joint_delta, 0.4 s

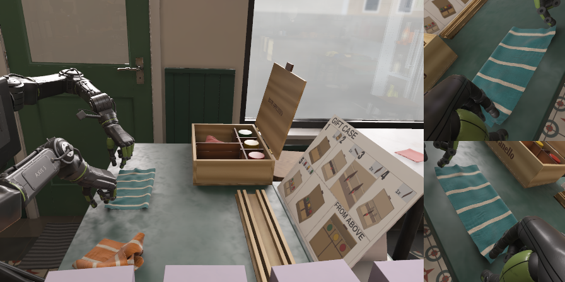R joints 82 46 -92 131 54 -60 62, 379 -47 832, -8 12 -99, 83 56 0, 8, tips 15 30 124, 16 63 125, 6 44 74, -10 40 66, -22 39 60. L joints 80 74 -89 131 71 -49 31, 383 189 832, -8 -12 -99, -83 56 0, 8, tips 15 -30 125, 15 -63 125, 6 -44 74, -10 -40 66, -22 -39 59. Torso joints 311. Base. Camera 614 -832 1347, 9 92 -38, 100 -8 4

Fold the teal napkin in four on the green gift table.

R554526527489610506397501t501499500i500500500m500499499r500500500l500500500 L547507538478611451394501t500500500i500499500m500500500r500500500l500500500 B500500500
